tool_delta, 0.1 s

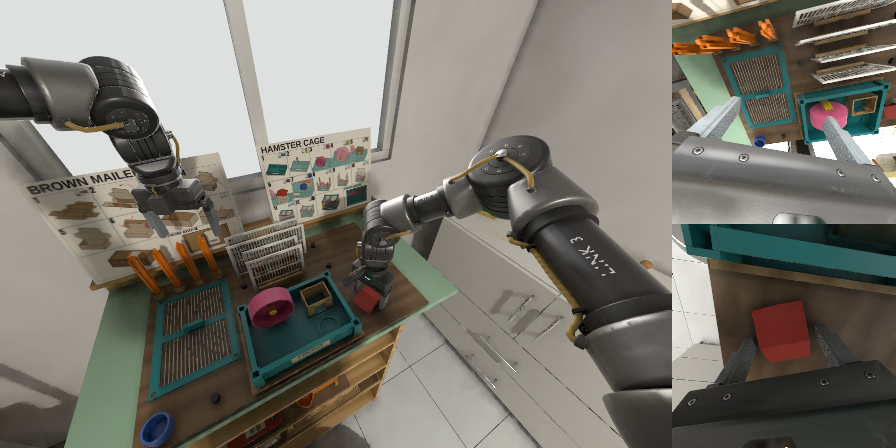R 100 597 399, 0 100 0, -74 0 67, 80. L -335 342 400, 0 100 0, 100 0 6, 110. Base. Camera 1478, 0 63 78, 100 0 0

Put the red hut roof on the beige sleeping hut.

R500500500500500500460 L500500500 B500500500
